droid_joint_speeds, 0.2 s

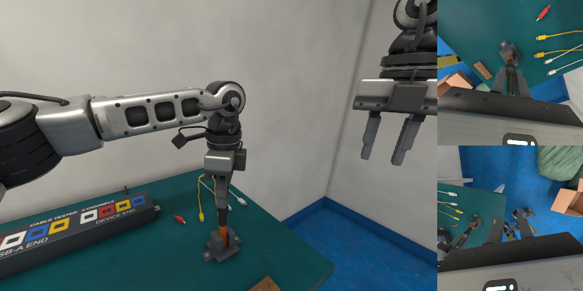R joints 146 46 -123 89 -54 102 -110, 417 -275 267, 0 0 -100, -57 -82 0, 30. L joints 108 8 -91 74 -73 96 -35, 463 -9 144, 0 0 -100, 98 -21 0, 20. Torso joints 232. Base. Camera 133 0 386, 94 0 -34, 0 -100 0

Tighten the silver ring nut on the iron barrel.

[0.00, 0.00, 0.00, 0.00, 0.00, 0.00, 0.00, 0.73, -0.11, 0.00, 0.15, 0.00, -0.14, 0.10, -1.90, 1.00, 0.000, 0.000, 0.000, 0.00]
